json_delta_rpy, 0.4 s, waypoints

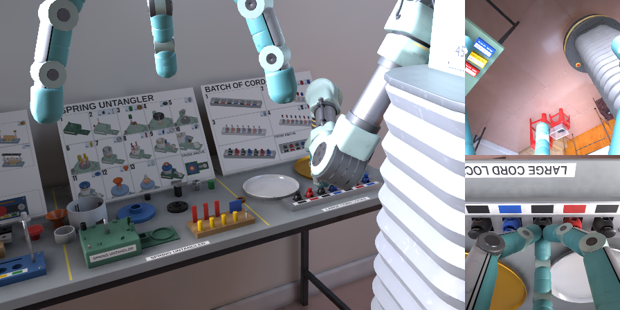R 156 -501 50, 0 -1 -100, 97 -24 1, 3, tips 0 -10 147, 8 4 146, -8 5 146. L 538 263 496, 0 0 -100, 0 -100 0, 142, tips 0 82 147, 71 -41 147, -71 -41 147. Base. Camera 536 581 553, -12 -93 -34, -99 15 -5

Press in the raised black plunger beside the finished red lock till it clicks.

{"right": {"position": {"x": -15.3, "y": -4.9, "z": 26.8}, "rotation": {"roll": 0.4, "pitch": 0.1, "yaw": 0.0}, "thumb": {"thumb_x": 0.0, "thumb_y": 0.1, "thumb_z": 0.0}, "index": {"index_x": -0.5, "index_y": 0.3, "index_z": 0.6}, "middle": {"middle_x": -0.3, "middle_y": 0.5, "middle_z": 0.3}}, "left": {"position": {"x": 0.9, "y": -3.0, "z": 0.4}, "rotation": {"roll": 0.1, "pitch": 0.0, "yaw": 0.0}}}
